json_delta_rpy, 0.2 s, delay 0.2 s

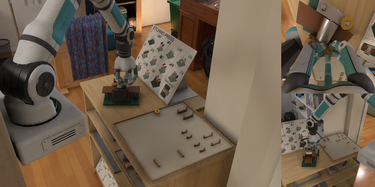R 568 248 122, -1 0 -100, 41 -91 0, 21, tips 0 -18 146, 18 -6 146, 12 15 146, -11 14 146, -18 -6 146. Base. Camera -127 -704 842, 53 64 -55, 77 -64 -1

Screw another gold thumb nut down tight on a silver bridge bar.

{"arm": {"position": {"x": -0.3, "y": 0.5, "z": -0.1}, "rotation": {"roll": 0.0, "pitch": 0.2, "yaw": -22.4}, "grip": 0.04, "middle": {"middle_x": -0.6, "middle_y": 1.0, "middle_z": 0.8}}}
